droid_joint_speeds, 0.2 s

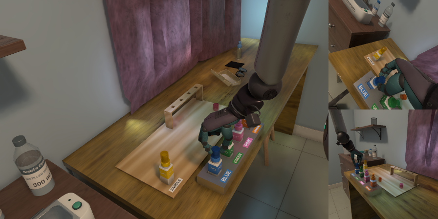R joints -36 41 -18 136 -17 -35 22, 401 136 130, 0 0 -100, 93 37 0, 18, tips 15 29 124, 24 61 126, 7 62 126, -9 40 61, -21 40 55. Torso joints 761. Base. Camera 157 647 635, 54 -65 -54, -81 -59 -9

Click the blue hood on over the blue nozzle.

[-0.01, -0.09, 0.00, 0.02, -0.01, 0.07, 0.00, 0.97, 0.000, 0.000, 0.000, 0.000, 0.000, 0.000, 0.000, 0.000, 0.000, -0.005, 0.000, -0.012, -0.001, 0.005, -0.009, 0.000, 0.000, 0.000, 0.00]
